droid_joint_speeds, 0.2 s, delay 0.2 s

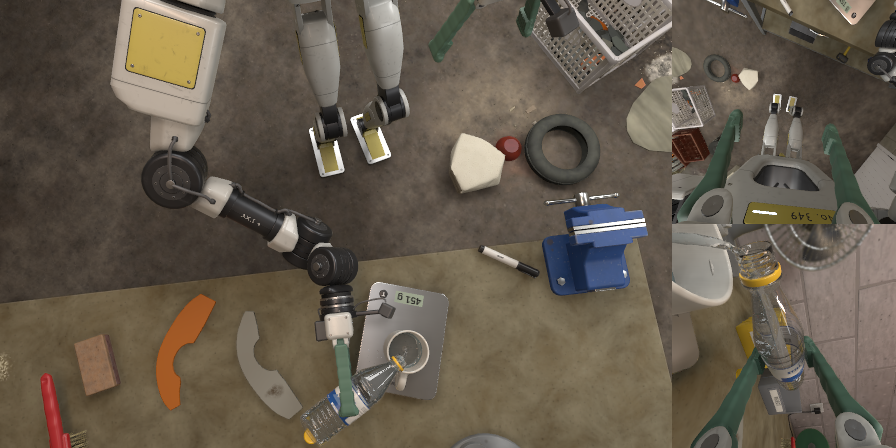R joints 79 32 -87 81 53 -47 -37, 828 -289 133, 98 -18 -3, 2 -5 100, 54. L joints 165 14 -86 115 -80 49 -163, 350 61 401, 0 0 -100, 0 -100 0, 124. Torso joints 479. Camera 676 -266 1045, -18 6 -98, 30 96 0

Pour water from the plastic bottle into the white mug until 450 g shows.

[-0.13, 0.04, 0.29, 0.09, -0.42, -0.06, 0.49, 0.58, 0.00, 0.00, 0.00, 0.00, 0.00, 0.00, 0.00, 0.00, 0.000]
